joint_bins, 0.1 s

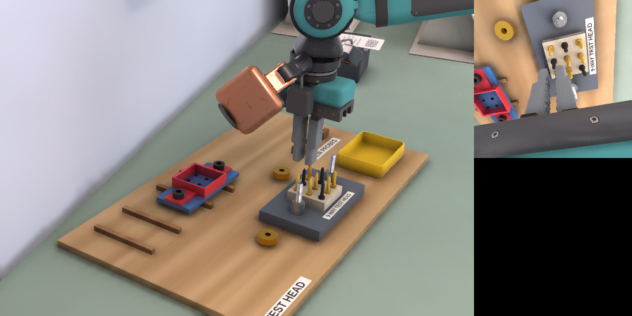R joints -31 3 98 0 79 -60, 599 319 97, 0 0 -100, -100 -1 0, 9. Camera 200 1178 575, 46 -76 -46, -84 -53 5

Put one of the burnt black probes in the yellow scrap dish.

128 128 129 128 127 128 22
